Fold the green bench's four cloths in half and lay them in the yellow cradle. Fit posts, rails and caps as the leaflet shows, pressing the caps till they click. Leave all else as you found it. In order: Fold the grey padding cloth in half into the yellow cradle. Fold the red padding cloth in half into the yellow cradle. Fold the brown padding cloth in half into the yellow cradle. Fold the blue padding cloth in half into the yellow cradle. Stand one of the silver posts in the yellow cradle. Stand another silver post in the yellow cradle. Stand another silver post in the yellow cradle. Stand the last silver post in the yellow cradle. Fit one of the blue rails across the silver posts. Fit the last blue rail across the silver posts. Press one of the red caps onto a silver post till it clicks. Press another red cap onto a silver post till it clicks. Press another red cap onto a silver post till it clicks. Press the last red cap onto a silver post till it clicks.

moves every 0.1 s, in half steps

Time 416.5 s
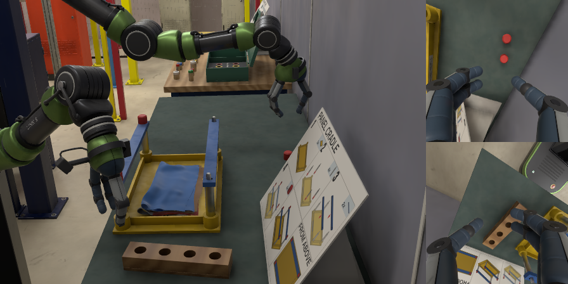C524 R448619442500600500446500584041t500470645i512529647m488529646e370608486 L550622576498600500597502523044t500531645i512470647m488471646e448568586

L533504497
hold
hold
hold
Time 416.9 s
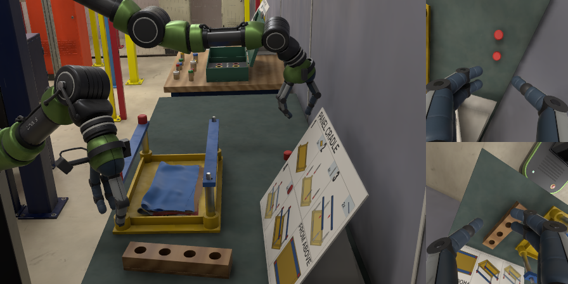C524 R448619442500600500446500584041t500470645i512529647m488529646e370608486 L555623576499600500598501522044t500531645i512470647m488471646e452561585

hold
R498500501
R498506501e506506498 L496506502e503504501
R498518501e506520498 L496518502e503516501
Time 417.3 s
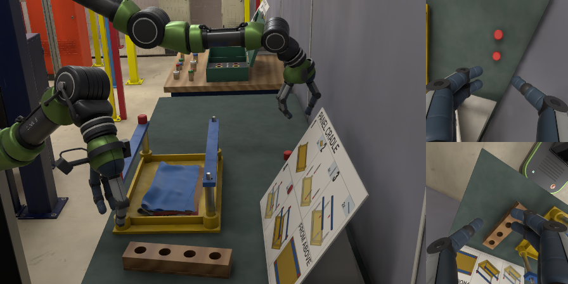C524 R448620442500600500446500584041t500470645i512529647m488529646e370608486 L555624576500600500598500522044t500531645i512470647m488471646e452561585

R498536501e506536498 L496534502e503532501
R498550501e504548498 L496548502e503542501
R498564501e498554501 L498562501e504546500
R498564501e500556500 L498564501e504548500
